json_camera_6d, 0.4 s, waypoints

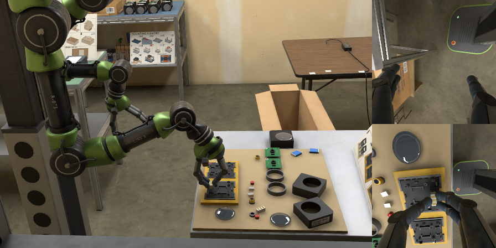R 76 175 1367, 7 89 45, -99 1 12, 6, tips 0 -12 145, 12 11 146, -12 11 146. L -214 18 1730, 39 84 38, -91 31 27, 126, tips 0 75 145, 12 -74 147, -12 -74 147. Base. Camera 1762, -6 -89 -45
{"right": {"position": [0.076, 0.175, 1.367], "rotation": [-0.101, 0.456, -0.884, -0.993, 0.014, 0.121], "gripper": 0.006, "thumb": [0.000, -0.012, 0.145], "index": [0.012, 0.011, 0.146], "middle": [-0.012, 0.011, 0.146]}, "left": {"position": [-0.214, 0.018, 1.730], "rotation": [-0.114, 0.451, -0.885, -0.912, 0.306, 0.273], "gripper": 0.126, "thumb": [0.000, 0.075, 0.145], "index": [0.012, -0.074, 0.147], "middle": [-0.012, -0.074, 0.147]}, "base": [0.000, 0.000, 0.000]}

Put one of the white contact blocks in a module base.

{"right": {"position": [0.075, 0.182, 1.363], "rotation": [-0.105, 0.452, -0.886, -0.992, 0.015, 0.125], "gripper": 0.000, "thumb": [0.000, -0.001, 0.140], "index": [0.012, 0.001, 0.142], "middle": [-0.012, 0.001, 0.143]}, "left": {"position": [-0.213, 0.018, 1.731], "rotation": [-0.114, 0.452, -0.885, -0.912, 0.305, 0.273], "gripper": 0.126, "thumb": [0.000, 0.075, 0.145], "index": [0.012, -0.074, 0.147], "middle": [-0.012, -0.074, 0.147]}, "base": [0.000, -0.001, 0.000]}
